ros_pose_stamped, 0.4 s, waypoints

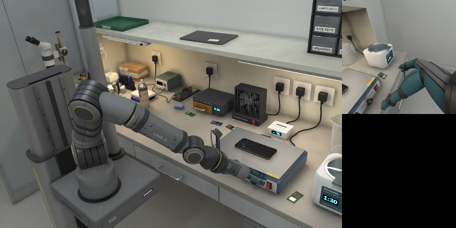R 469 290 158, -7 72 -69, 99 0 -11, 81, tips 12 -10 103, 20 89 104, 6 90 106. Camera 872 -408 810, -63 61 -47, 73 68 -9
pose: {position: {x: 0.4694, y: 0.2899, z: 0.1581}, orientation: {x: -0.666, y: -0.633, z: -0.242, w: 0.313}}
gripper: {position: 0.0806}
thumb: {thumb_x: 0.0125, thumb_y: -0.0101, thumb_z: 0.1033}
index: {index_x: 0.0203, index_y: 0.0895, index_z: 0.1042}
middle: {middle_x: 0.0056, middle_y: 0.0899, middle_z: 0.1055}

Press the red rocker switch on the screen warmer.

finished: true
